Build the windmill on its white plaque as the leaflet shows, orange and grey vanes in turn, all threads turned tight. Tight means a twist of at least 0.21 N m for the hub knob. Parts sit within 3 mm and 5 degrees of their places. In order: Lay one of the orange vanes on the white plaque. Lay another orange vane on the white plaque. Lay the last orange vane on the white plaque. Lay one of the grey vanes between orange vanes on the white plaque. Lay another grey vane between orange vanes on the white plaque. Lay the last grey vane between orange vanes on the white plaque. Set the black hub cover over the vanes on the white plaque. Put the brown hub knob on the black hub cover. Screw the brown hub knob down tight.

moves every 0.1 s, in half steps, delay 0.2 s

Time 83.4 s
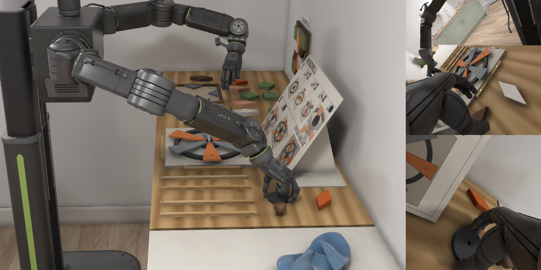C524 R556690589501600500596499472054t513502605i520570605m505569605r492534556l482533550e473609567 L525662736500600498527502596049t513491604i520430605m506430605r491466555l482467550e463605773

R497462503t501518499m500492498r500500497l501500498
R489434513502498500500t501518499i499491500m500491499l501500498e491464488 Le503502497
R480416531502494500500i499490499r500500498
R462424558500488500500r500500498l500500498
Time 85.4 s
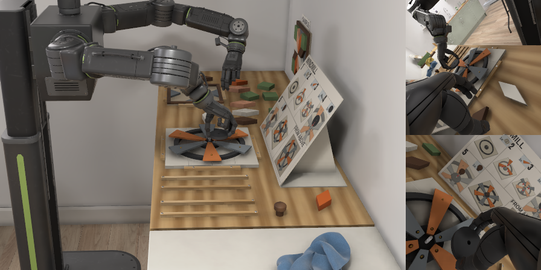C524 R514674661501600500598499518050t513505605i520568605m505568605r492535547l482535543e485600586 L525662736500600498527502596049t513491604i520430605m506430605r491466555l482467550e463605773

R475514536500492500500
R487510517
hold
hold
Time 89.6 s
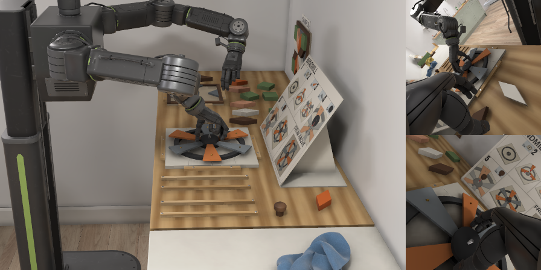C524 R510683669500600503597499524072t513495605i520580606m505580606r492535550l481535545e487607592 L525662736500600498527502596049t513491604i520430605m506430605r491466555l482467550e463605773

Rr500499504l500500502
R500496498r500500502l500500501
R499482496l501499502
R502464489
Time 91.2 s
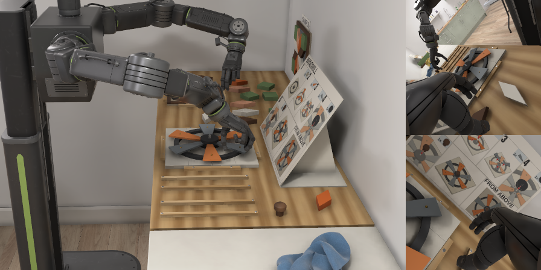C524 R530672624500600502600499508044t513511604i520568605m505567605r492534555l482533550e469598562 L525662736500600498527502596049t513491604i520430605m506430605r491466555l482467550e463606773

R552502386500512500500e471520472
R550504384500514498500e477516479
R550506384498512498500e482514484
R550504384498512498500e490506492
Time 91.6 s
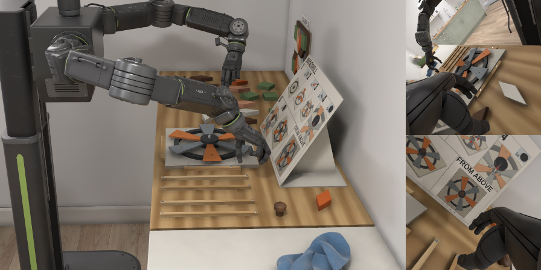C524 R540673603500600502600500501045t513510605i520568605m505568605r492534556l482533550e463600556 L525662736500600498527502596049t513491604i520430605m506430605r491466555l482467550e463606773

R550504384498512498500
R549506389498512498500
R543508400498512498500
R537512416498510500500
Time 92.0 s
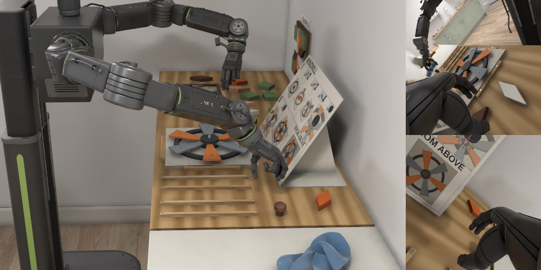C524 R549674583500600501600500494045t513510605i520568605m505568605r492534556l482533550e461601555 L525662736500600498527502596049t513491604i520430605m506430605r491466555l482467550e463606773

R524516441
R513520466
R505514487500502498500
R501508496
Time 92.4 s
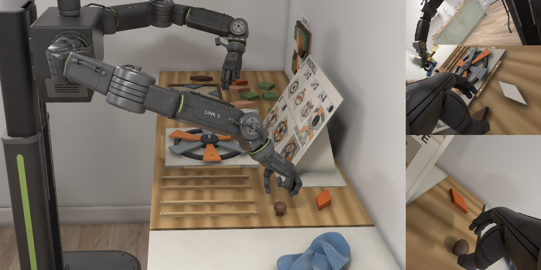C524 R554677571499600500599501490045t513510605i520568605m505568605r492534556l482533550e463604556 L525662736500600498527502596049t513491604i520430605m506430605r491466555l482467550e463606773

hold
hold
hold
hold
hold
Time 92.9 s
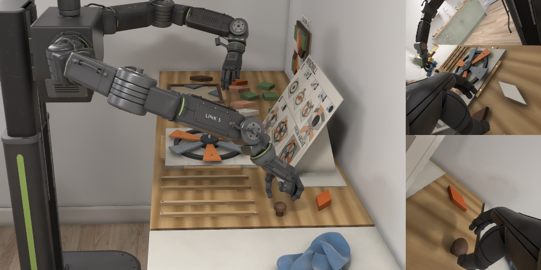C524 R555678570500600500599500489045t513510605i520568605m505568605r492534556l482533550e463604557 L525662736500600498527502596049t513491604i520430605m506430605r491466555l482467550e463606773

R497496503
hold
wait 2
R496510501
R496522501
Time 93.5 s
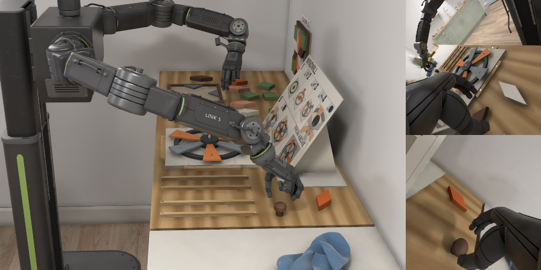C524 R554678571500600500599500489045t513510605i520568605m505568605r492534556l482533550e463604556 L525662736500600498527502596049t513491604i520430605m506430605r491466555l482467550e463606773

R496532501
R498534500t500503500i500497500m500498500
R498528500t500505500i500495500m500495500e513508511
R498522502i500495500
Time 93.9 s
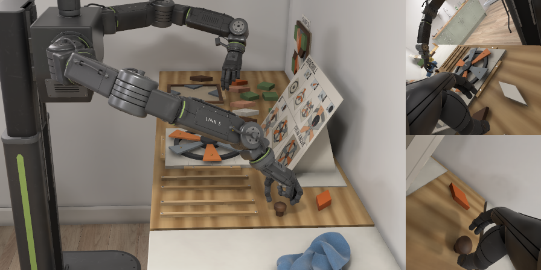C524 R554682570500600500599500489044t513511605i520567605m505568605r492534556l482533550e464606557 L525662736500600498527502596049t513491604i520430605m506430605r491466555l482467550e463606773

Rt500505500i500495500m500495500
Rt500504500i500495500m500495500
Rt500504500i500495500m500495500
Rt500504500i500495500m500495500
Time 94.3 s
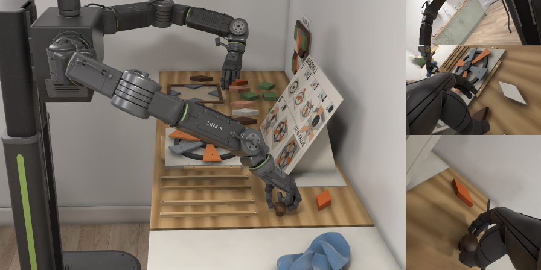C524 R554685571500600500599500489032t513516605i520561605m505562605r492534556l482533550e465607558 L525662736500600498527502596049t513491604i520430605m506430605r491466555l482467550e463606773

Rt499505500i500495500m500495500
Rt500501500i500499500m500500501
Rt500507498i499497499m500498499r500500499
Rt501513497i499495498m500496498r500500497l500500498
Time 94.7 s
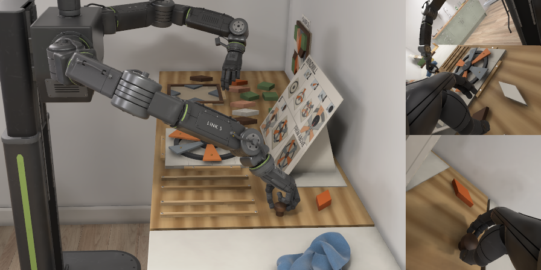C524 R554685571500600500599500489027t513518605i520557606m505558606r492534556l482533550e465607558 L525662736500600498527502596049t513491604i520430605m506430605r491466555l482467550e463606773

Rt502517496i499493498m500493497
R496496501t502515496l501500498
R496480501i499492498m499492497r500500498l501500498
R495458503r500500498
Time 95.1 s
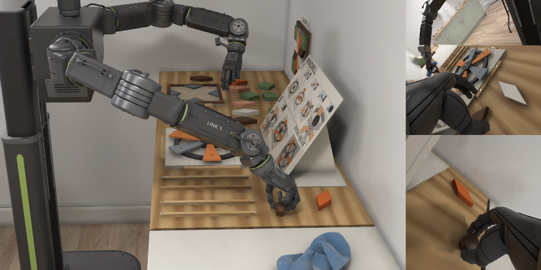C524 R554685571500600500599500489025t513520604i520557605m506558605r492534553l482533548e465607558 L525662736500600498527502596049t513491604i520430605m506430605r491466555l482467550e463606773

R490432519500496500500r500500498l500500498
R480416539498490500500
R466426569498480500500r500500498l500500498
R453446594500474502500e483470489
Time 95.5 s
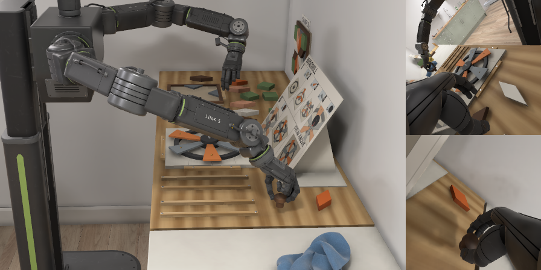C524 R553676573500600500600500491025t513520604i520557605m504558605r492534551l483533546e462603556 L525662736500600498527502596049t513491604i520430605m506430605r491466555l482467550e463606773

R447470612500468502500
R443484621500466502500t500514497m501493498r500501498l500501499
R442492624500466502500
R442492624502466502500
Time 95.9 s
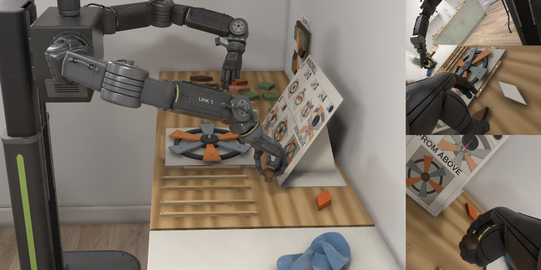C524 R545669591500600499600500509025t513520604i520557605m505558605r492534549l482533544e460599554 L525662736500600498527502596049t513491604i520430605m506430605r491466555l482467550e463606773

R442494624502466502500e520494516
R442494624502466500500t501515496r499501499l500501499e525490521
R439498622500466500500e533488529
R439500622500466502500
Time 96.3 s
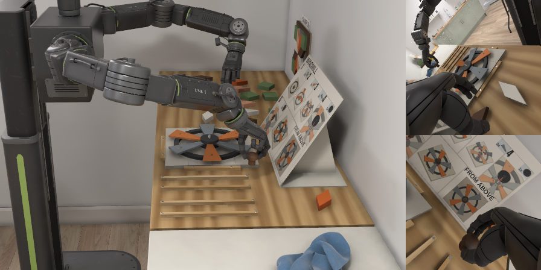C524 R535667612501600499596500528025t513520604i520556605m505558605r492535548l482534544e462598556 L525662736500600498527502596049t513491604i520430605m506430605r491466555l482467550e463606773

R441504622500466502500
R441504622502466502500
R441506622502466502500
R443506619502466500500e550500559
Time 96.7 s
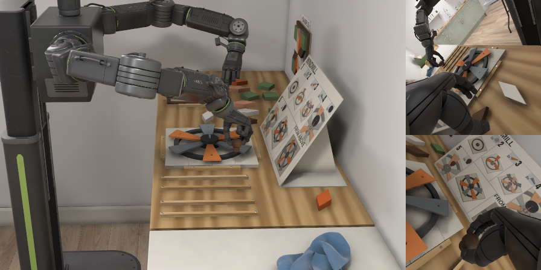C524 R525668634500600499588500547025t513520604i520557605m505558605r491536547l482535543e469597562 L525662736500600498527502596049t513491604i520430605m506430605r491466555l482467550e463606773

R443508619500466500500e551500564
R444508617500468500500e551500571
R448508608500472502500t502512497i498494499r500501499l500501500e546506568
R455508592502474502500t502514497i498493499e538510561
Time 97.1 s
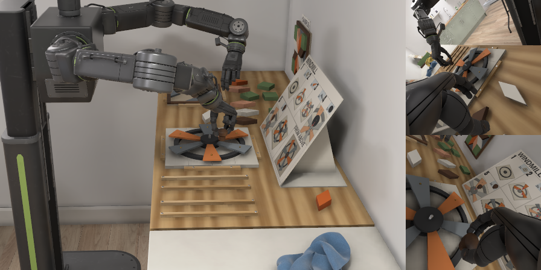C524 R516669655500600499577500564025t513520604i520557605m505558605r491536547l482535543e477597573 L525662736500600498527502596049t513491604i520430605m506430605r491466555l482467550e463606773

R466512567502480500500i498492498m500492497e527510547
R477514542502488500500i499492498 Le501496496
R486512520t501512497i499493498m500494498
R494504508t501511498i499495499m500495499
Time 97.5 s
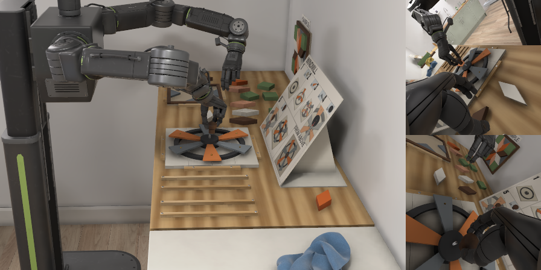C524 R510672668500600499568500573025t513520605i520556605m505558605r491536547l482536543e483599582 L525662736500600498527502596049t513491604i520430605m506430605r491466555l482467550e463606773

hold
hold
hold
hold
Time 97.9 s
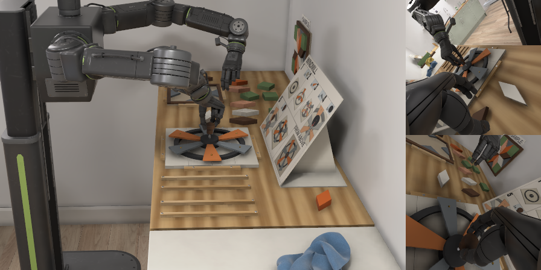C524 R509672670500600500568500574025t513519605i520557606m505558605r491536547l482536543e483599583 L525662736500600498527502596049t513491604i520430605m506430605r491466555l482467550e463605773

hold
R499500496
R499500494
hold
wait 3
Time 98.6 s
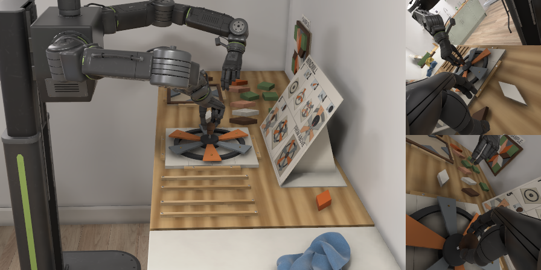C524 R509672669500600500568500574025t513519605i520557606m505558605r491536547l482536543e483599583 L525662736500600498527502596049t513491604i520430605m506430605r491466555l482467550e463605773

R498502500502498500500
R496504499
R496508499
R496510499502500502500
R498510498
R498508498
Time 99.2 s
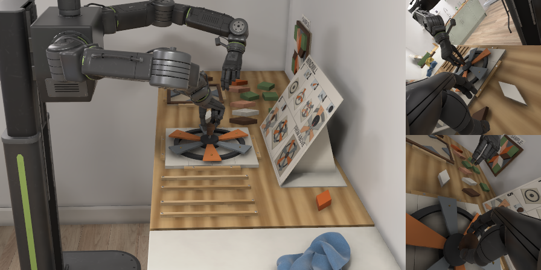C524 R509673669500600500567500574025t513519605i520557606m505558605r491536547l482536543e483601582 L525662736500600498527502596049t513491604i520430605m506430605r491466555l482467550e463605773

R498506498
R498506498
hold
hold
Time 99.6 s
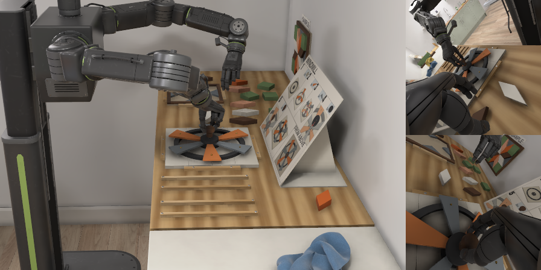C524 R509675669499600501567500574025t513519605i520557606m505558605r491536547l482536543e483602582 L525662736500600498527502596049t513491604i520430605m506430605r491466555l482467550e463605773

hold
hold
R500500498500524500500t500511497i499494498m500494498
R500500500500552500500t500512497i499493498m499493498
R500500500498590500500t501513497m499493497e517540539
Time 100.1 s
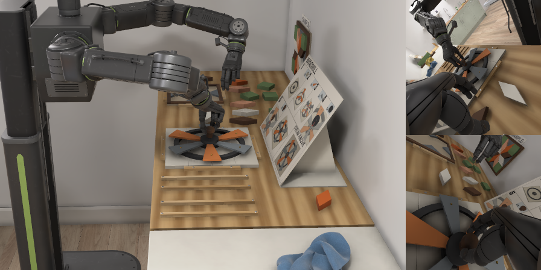C524 R509675669499600501568500574025t513520605i520557606m505558605r491536547l482536543e483603582 L525662736500600498527502596049t513491604i520430605m506430605r491466555l482467550e463605773

R500500500500618500500t502515496i499492498m499492497e529522574
R500500500500636498500t502517496i499491498m500491497e538478614 Le504502499
R498500500500644498500t502518495e534414662
R500500498498646498500e517382687
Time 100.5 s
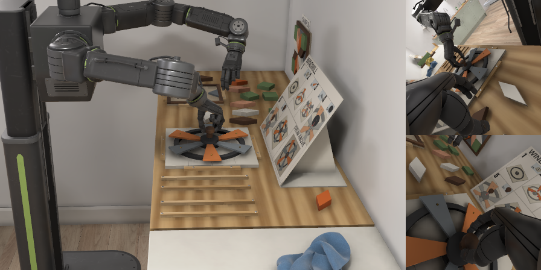C524 R509676669499600501596501527025t513520604i520556605m504558605r491536547l482536543e487606593 L525662736500600498527502596049t513491604i520430605m506430605r491466555l482467550e463605773

R499498496495646497500m500490497e493384690
R501498494495646497500e476416669
R499498494496644499500t502512497i498493498m500492498e469448644
R499498496498622498500t500504499i499498499m500497499e471474609
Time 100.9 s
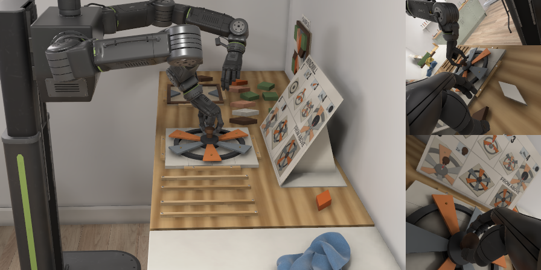C524 R509676669500600501583501444024t513521604i521556605m505558605r491536547l482536543e488587623 L525662736500600498527502596049t513491604i520430605m506430605r491466555l482467550e463605773

R498496498500590500500t498500500i500501500m500501500e479490572
R496496499500532500500t498499500i500501500m500502500e492498526
R494496499500474502500t499499500i500502500m500502500e505504487
R493498497498418502500t500498500i500502500m500503500e516510445
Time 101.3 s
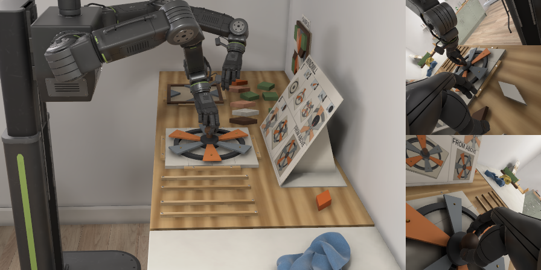C524 R510676669501600500529500404027t513519604i521558605m505559605r491536547l482536543e484583637 L525662736500600498527502596049t513491604i520430605m506430605r491466555l482467550e463605773

R495498497500384500500t500496500i500506500m500504500r500499501l500499501e518502424
R498498498502364500500i499506500l500500502
R496498501502358500500i499504500m500501500r500498505l500499503e510494399
R496498499500354500500i499501500r500499503l501498505e510518371
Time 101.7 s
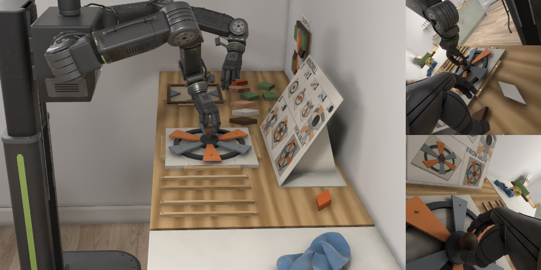C524 R509675669500600500570500429034t512516604i521562606m505563605r491536547l481535543e487583626 L525662736500600498527502596049t513491604i520430605m506430605r491466555l482467550e463605773

R496498499502354500500i500499500r500499506l501499503e505540347
R497500497502354500500e493550342
R499498494502360500500t500503500i500497500m500498500r500499504l500499503e482546356
R499498494503380497500t500505500i500494500m500495500r500500502e479530396
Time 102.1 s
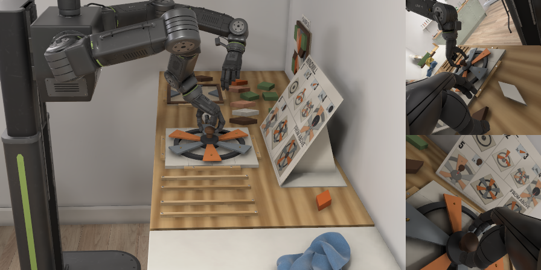C524 R509675669499600499600501508037t512514604i520564606m505564605r492534552l482534548e488587603 L525662736500600498527502596049t513491604i520430605m506430605r491466555l482467550e463605773

R499496496503410497500i500494500e481526426
R500498498504468499500t500505500i500494500m500495500e490540457
R500498500502524500500t500504500i500499500m501500500
R498500498502580500500t500501500i500498500m500499500
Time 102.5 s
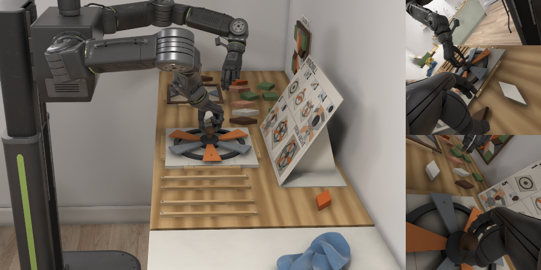C524 R509675669500600499573501568029t512519605i520560606m505560605r492534555l482532550e485592588 L525662736500600498527502596049t513491604i520430605m506430605r491466555l482467550e463605773

R498500498500616500500t501508499i499495499m500496499r500500499l501501499e526532560
R496500501500636500500t502514496i499491497m500492497r500500497l501500498e531494610
R496500501500644498500t503517495i498489497m500491497e524448652
R496500501498646498500l501500498e508424672
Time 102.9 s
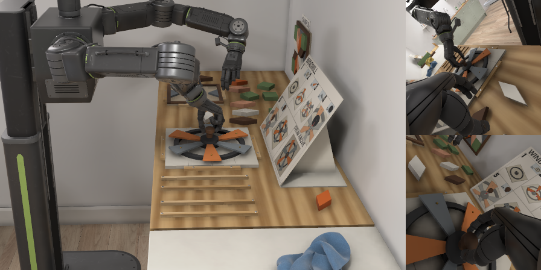C524 R509675669499600500596501527026t512520605i521559606m505559605r492534555l482533550e488598596 L525662736500600498527502596049t513491604i520430605m506430605r491466555l482467550e463605773

R498498498497646497500r500500498l501500498e488420677
R500496498497646497500r500500498e478444657
R500496500498642498500t502512497i499492498m500494498l500500499e473468629
R498498500498622498500t500504499i500497499m500498499r500500501e475486600
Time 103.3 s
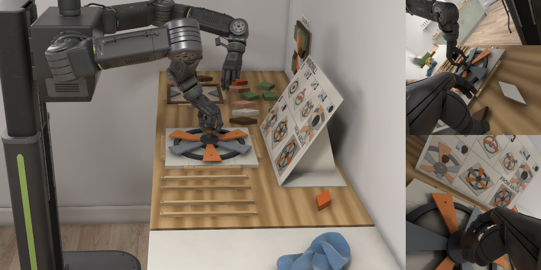C524 R509676669499600501583501444024t512521604i521558605m505558605r492534552l483533547e488585624 L525662736500600498527502596049t513491604i520430605m506430605r491466555l482467550e463605773

R498496500498590500500t499500500i500501500m500501500l500500501e479494572
R498498500500532500500t500499500i500502500m500502500e492498526
R498498498500476500500t500499500i499502500m500502500e505504487
R497498497500420500500t501498500i500502500m500502500e517510447
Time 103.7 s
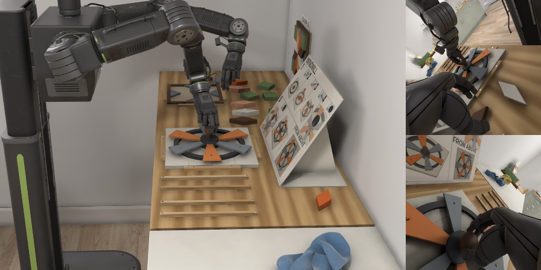C524 R509676669500600500529500404027t512520604i521560605m505560605r492534552l482533547e484583637 L525662736500600498527502596049t513491604i520430605m506430605r491466555l482467550e463605773

R499498496500384498500t500496500i500503500m500503500e518502424
R500498498502364498500t500497500i500503500m500502500
R496498499502356500500e510496397
R494498499502356500500t500499500r500500501l500500501e510518371
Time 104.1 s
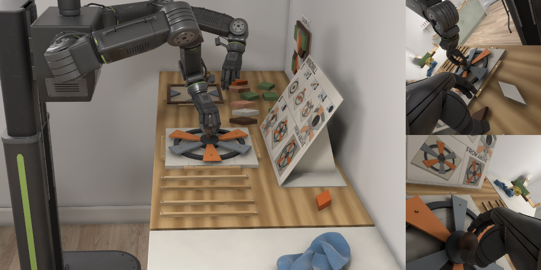C524 R509675669500600499570500429033t512517604i521563605m505563605r492534553l482533548e487583627 L525662736500600498527502596049t513491604i520430605m506430605r491466555l482467550e463605773

R496498499502354500500i499500500r500500502e505540347
R497500497502354500500t500499500l500500501e493548342
R499500494502358500500t501503500i499496500m500498500r500500502l500500502e482546356
R499498494502380498500t501505500i500495500m500495500e479530396
